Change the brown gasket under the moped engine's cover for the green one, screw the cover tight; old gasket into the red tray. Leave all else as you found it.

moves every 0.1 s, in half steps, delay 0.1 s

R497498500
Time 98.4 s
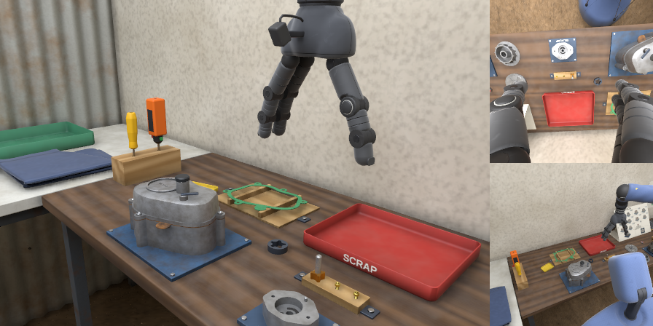C517 R526534395500600500440500580152t500408677i515590678m485590678e490440291

B500500505
B500500519
B500500537
B500500552
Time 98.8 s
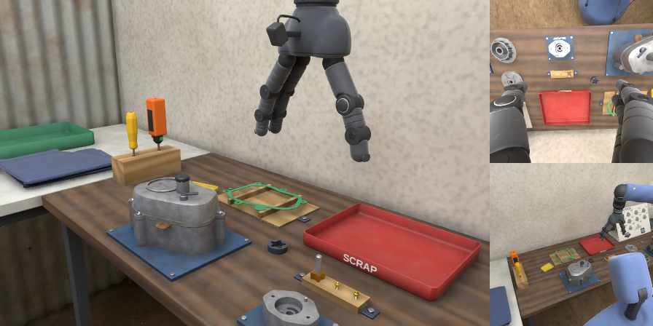C517 R524534405500600500435500576152t500408677i515590678m485590678e494440299

B500500560
B500500563
B500500558
B500500546
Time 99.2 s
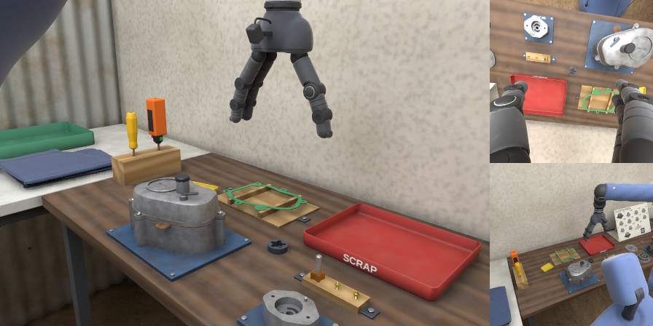C517 R514534435500600500423500564152t500408677i515590678m485590678e502440325

B500500530
hold
hold
hold
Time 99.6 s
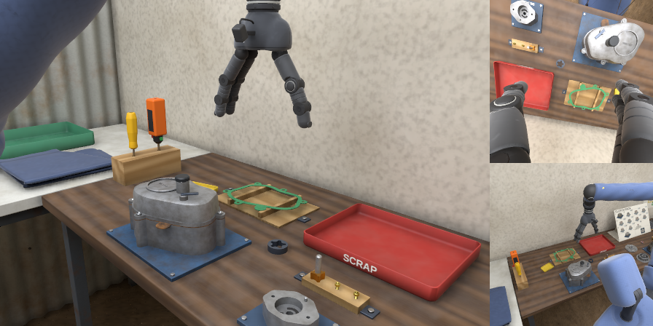C517 R510534443500600500420500560152t500408677i515590678m485590678e504440333

hold
R478498524t500502500i500498500m500498500
R460496549500502500500t500511500i500489500m500489500
R444496571500504500500t500512500i500488500m500488500e487488568
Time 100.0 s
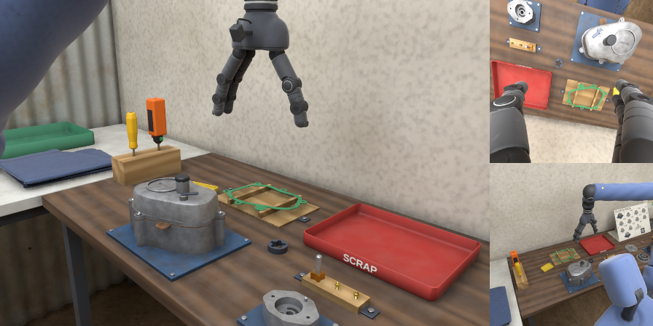C517 R506534448500600500420500560152t500412677i515586679m485586679e503439338

R434494582500504500500t500510499i500489499m500489499e482486578
R431496584500504500500t500508499i500490499m500490499e481488583
R432496586t500507500i500489500m500489500e483494582
R434496584503504500500t500506500i500488500m500488500e481496583
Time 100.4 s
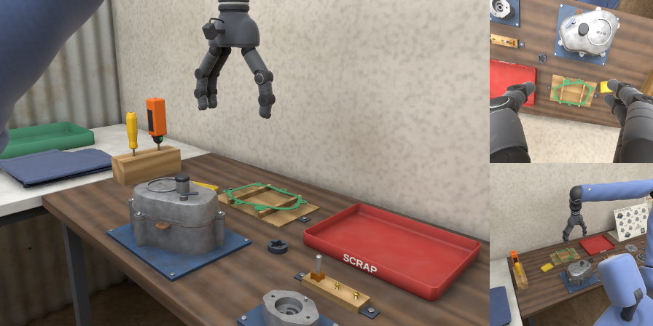C517 R493533466500600499422501563123t500425677i515571678m485571678e498436356

R431496584t500506500i500488500m500488500e478498583
R431496584503504500500t500507500i500488500m500488500e474498584
R431496584t500508500i500488500m500488500
R432496586501504502500t500509500i500488500m500488500
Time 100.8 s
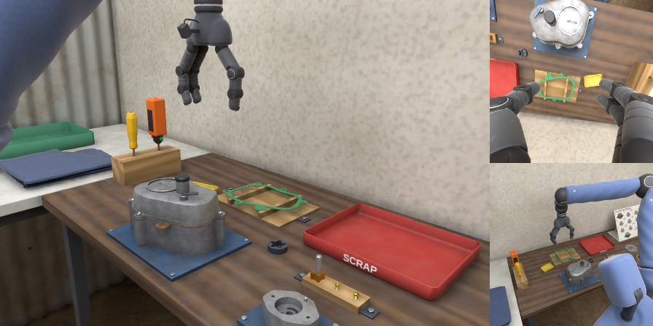C517 R479533484500600499424501565101t500433677i515556678m485556678e491434374

R432496586501504502500t500509500i500488500m500488500e464504587
R434496584502504499500t500509500i500490500m500490500
R431494584502504499500t500509500i500495500m500495500
R431496584t500509500i500497500m500497500
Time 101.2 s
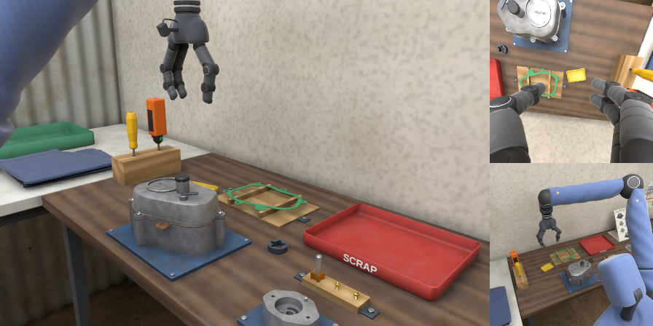C517 R466533502501600499426501567078t500444677i515544678m485544678e481434392

R432498586501504502500t500511500e453512582
R432500586503504500500t500502500i500497500m500497500e446512580
R433500583503504500500t500508499i500491499m500491499
R433502583t500502500i500499500m500499500
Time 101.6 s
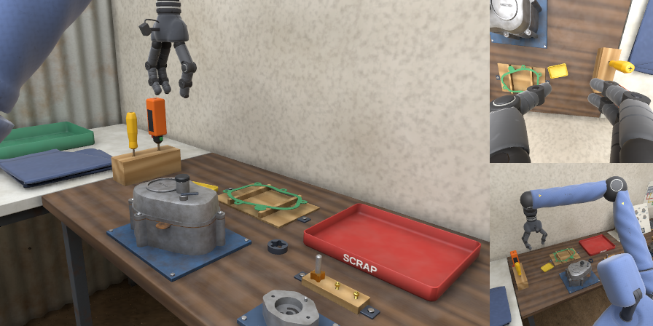C517 R452533520500600499428501569066t500452677i515541678m485541678e469437410

R432504586502502499500t500510499i500495499m500495499
R431506584502502499500t500501500i500504500m500504500e429524581
R431508581e426528578
R444506569503502500500e439528565
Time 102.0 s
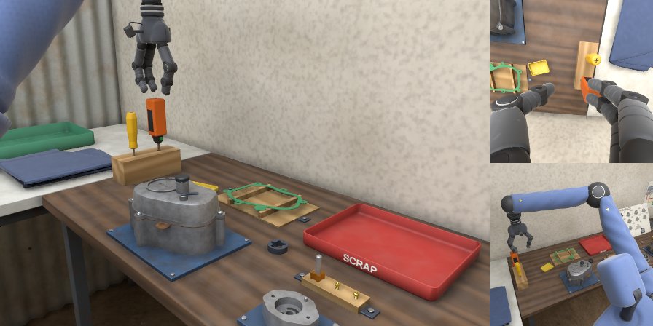C517 R439534538500600499429501570061t500457676i515541678m485541678e453441427

R458506553
R477502528
hold
hold
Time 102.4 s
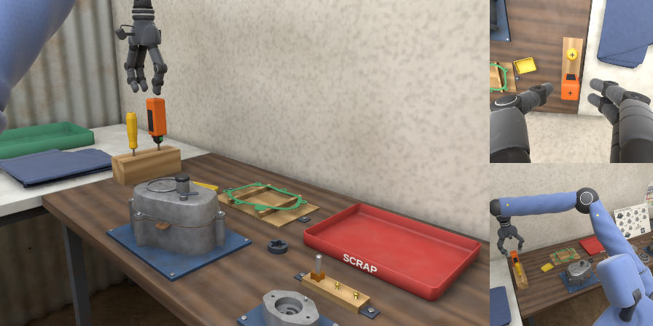C517 R433535546500600500429500571063t500456676i515542678m485542678e447444433

hold
hold
hold
R496496501
R493496501
